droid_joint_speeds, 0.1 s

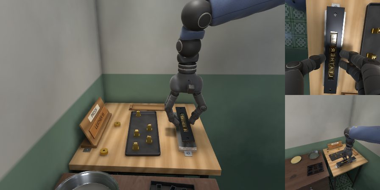R joints 118 38 -123 99 -72 19 115, 802 -274 54, 0 0 -100, 84 54 0, 35, tips 0 -29 176, 15 28 177, -15 28 178. Torso joints 569. Base. Camera 530 341 406, 56 -75 -36, -80 -60 -1

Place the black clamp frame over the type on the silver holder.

[-0.01, 0.02, 0.00, 0.00, 0.02, -0.01, -0.01, 0.87, 0.000, 0.000, 0.000, 0.000, 0.000, 0.000, 0.000, 0.000, 0.000, -0.001, 0.000, 0.000, 0.00]
